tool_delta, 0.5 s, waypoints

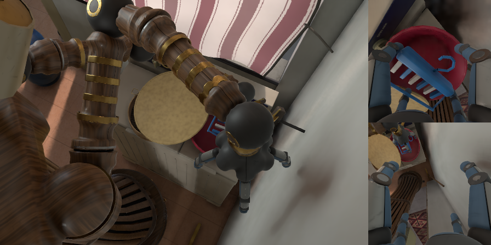R 141 790 215, 11 99 3, -1 4 -100, 195, tips 0 -110 179, 109 0 179, 0 109 179, -109 0 179. L 219 1352 563, 0 100 0, 89 0 -46, 170, tips 0 94 180, 98 0 181, 0 -95 179, -98 0 181. Camera 1532, 0 92 38, 100 0 0

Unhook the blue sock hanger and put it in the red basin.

R500500500 L500486599500500500499t500500500i495500501m500500500r505500501
